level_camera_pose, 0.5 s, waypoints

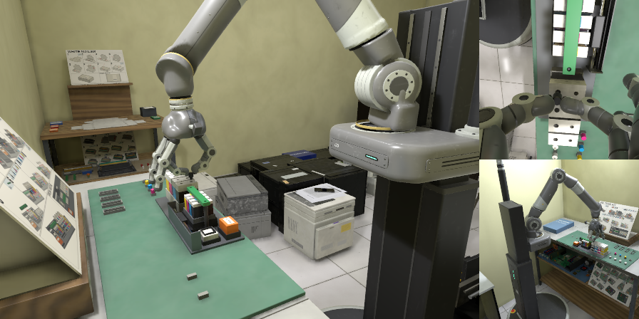R -144 275 827, 4 100 2, -89 4 -45, 6, tips 0 -18 158, 30 94 176, 0 11 160, -30 95 176. Camera 394, -1 28 96, 100 3 0
R464569457504600502411504455006t500500500i500500500m500500500r500500500

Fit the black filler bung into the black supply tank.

R464570457503600502411504455000t500508495m500487493
